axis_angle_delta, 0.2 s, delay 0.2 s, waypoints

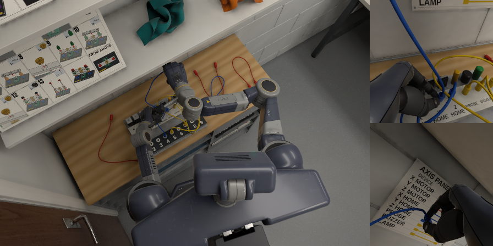R 569 26 382, 65 7 -76, 76 8 65, 1, tips 15 35 124, 16 58 125, 7 45 63, -10 43 56, -22 42 51. L 520 91 71, 16 -60 -78, -97 -24 -2, 0, tips 14 -38 125, 17 -51 125, 7 -44 74, -10 -40 66, -21 -39 59. Base. Camera -8 133 1444, 31 -10 -95, -30 -96 1

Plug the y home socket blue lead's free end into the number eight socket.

right position: 0.0 0.0 0.0; gripper: 0.1; thumb: 0.1 1.6 -0.6; index: 0.3 -1.5 -0.5; middle: 0.0 -0.1 0.1; ring: 0.0 -0.1 0.0; little: 0.1 -0.1 0.1
left position: 0.0 0.0 0.0; gripper: 1.1; thumb: 0.0 1.0 0.0; index: -0.2 -1.5 0.0; middle: 0.0 0.0 0.0; ring: 0.0 0.0 0.0; little: 0.0 0.0 0.0
base: 0.0 0.0 0.0
